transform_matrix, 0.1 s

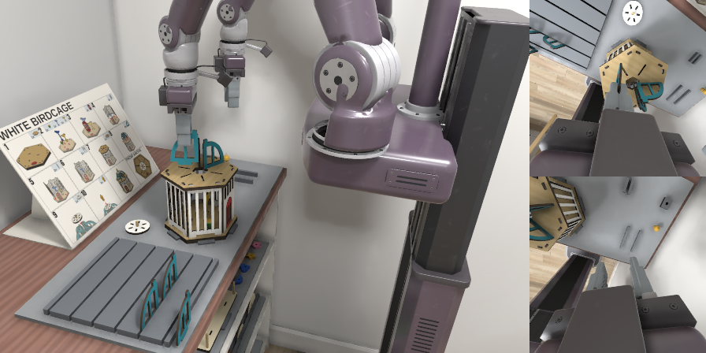R 397 -215 270, 1 0 -100, 50 -87 1, 39. L 414 44 255, -1 1 -100, 29 -96 -1, 4. Base. Camera 29 847 625, 22 -86 -46, -96 -27 4
right matrix: 0.867 0.497 0.008 0.397 0.497 -0.867 -0.003 -0.215 0.006 0.006 -1.000 0.270; gripper: 0.039
left matrix: 0.956 0.294 -0.007 0.414 0.294 -0.956 0.009 0.044 -0.004 -0.011 -1.000 0.255; gripper: 0.004
base: 0.000 0.000 0.000

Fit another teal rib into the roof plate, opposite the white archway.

right matrix: 0.867 0.497 0.008 0.396 0.498 -0.867 -0.002 -0.215 0.006 0.005 -1.000 0.270
left matrix: 0.997 0.080 -0.008 0.434 0.080 -0.997 0.003 0.007 -0.008 -0.004 -1.000 0.259; gripper: 0.000
